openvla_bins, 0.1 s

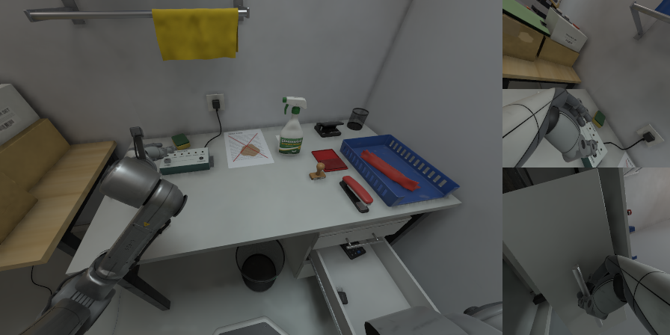R 532 656 651, 53 12 84, -16 -96 24, 0, tips 18 44 133, 25 53 135, 6 60 134, -12 57 131. L -260 -58 555, 33 -32 89, 94 3 -34, 34, tips 15 -26 134, 25 -76 135, 6 -76 135, -11 -76 131. Base. Head -11 43. Camera 1286, 0 -73 -68

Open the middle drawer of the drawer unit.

128 129 126 128 128 128 1 127 128 128 128 128 128 128 128 128 128 128 128 128 128 128 128 128 128 82 128 128 128 128 128 128 128 128 128 128 128 128 128 128 128 128 128
